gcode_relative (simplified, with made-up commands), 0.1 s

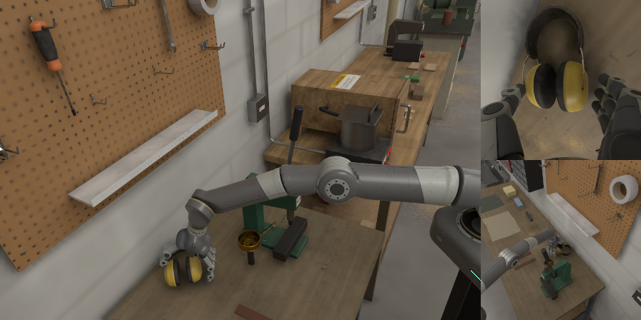R 852 -330 65, 32 -7 -94, -92 21 -33, 132, tips 0 -79 177, 30 77 179, 0 77 179, -30 77 179. Camera 784 518 1007, -15 -82 -55, -97 23 -9

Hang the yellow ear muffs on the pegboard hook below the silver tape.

G91 G1 X-8.8 Y1.8 Z2.1 A0.3 B1.5 C0.0 S133.7
M100 (thumb) 0.0 -2.4 -0.5
M100 (index) 0.0 1.1 -1.2
M100 (middle) 0.0 2.1 -1.1
M100 (ring) 0.0 1.2 -1.2
